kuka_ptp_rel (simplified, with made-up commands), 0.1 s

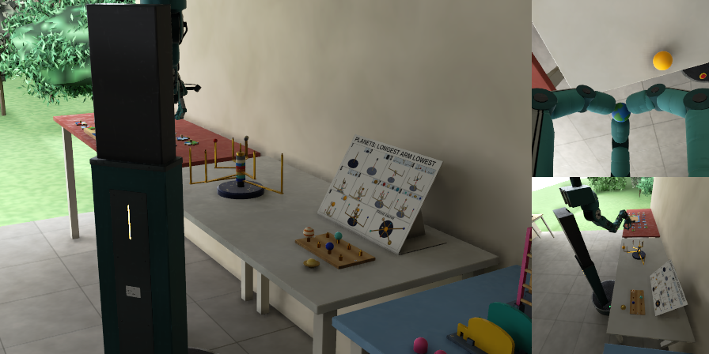R joints -28 42 71 -17 -76 -155, 597 242 252, 0 0 -100, -100 -3 0, 14, tips 0 -14 135, 13 8 136, -13 8 136. Torso joints 772. Base. Camera -1721 -941 769, 91 32 -28, 33 -94 0

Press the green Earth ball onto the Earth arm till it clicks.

PTP_REL {A1 -0.03, A2 0.12, A3 -0.30, A4 -0.05, A5 0.14, A6 0.07}
GRIP(0.0)
SET_base({forward -16.9, left 0.0, turn_left 0.21})
